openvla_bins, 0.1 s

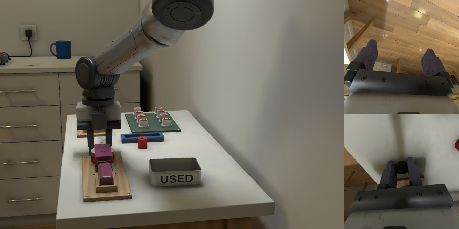R -163 76 1067, -1 97 24, 99 -3 16, 26. L -496 -93 912, -1 97 24, -94 7 -32, 94. Camera 344, 1 -97 -24

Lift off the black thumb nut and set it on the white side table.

128 128 128 128 128 128 103 128 128 128 128 128 128 255
